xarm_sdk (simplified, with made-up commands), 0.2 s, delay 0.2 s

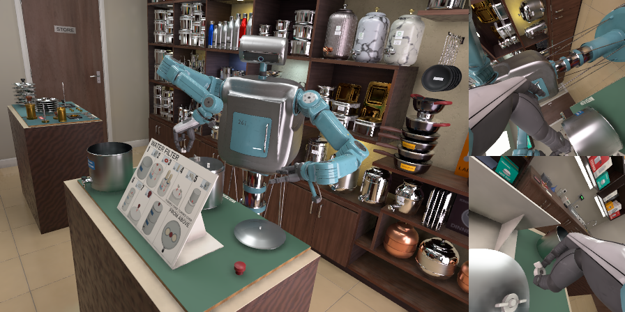R 440 -158 228, -6 -12 -99, 57 -82 6, 12, tips 15 22 124, 17 54 125, 6 45 62. L 393 238 195, 14 -92 -37, 99 14 3, 71, tips 16 12 123, 15 -105 124, 6 -44 74. Base. Camera 1392 563 632, -84 -42 -34, -47 88 7
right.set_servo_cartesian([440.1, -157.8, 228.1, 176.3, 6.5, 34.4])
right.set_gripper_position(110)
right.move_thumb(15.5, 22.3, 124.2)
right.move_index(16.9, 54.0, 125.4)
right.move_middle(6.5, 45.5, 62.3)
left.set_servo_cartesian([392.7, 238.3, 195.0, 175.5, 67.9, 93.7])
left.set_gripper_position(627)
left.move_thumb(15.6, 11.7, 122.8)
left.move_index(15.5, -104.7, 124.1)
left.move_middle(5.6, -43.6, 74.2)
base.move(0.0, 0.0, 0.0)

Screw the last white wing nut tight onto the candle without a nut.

right.set_servo_cartesian([442.3, -50.1, 238.6, 176.4, 6.5, 20.1])
right.set_gripper_position(0)
right.move_thumb(17.3, 38.6, 120.5)
right.move_index(18.5, 41.5, 120.2)
right.move_middle(6.5, 45.5, 62.1)
left.set_servo_cartesian([392.4, 238.5, 194.8, 175.5, 68.0, 93.7])
left.set_gripper_position(629)
left.move_thumb(14.8, 11.4, 123.0)
left.move_index(15.4, -105.3, 124.3)
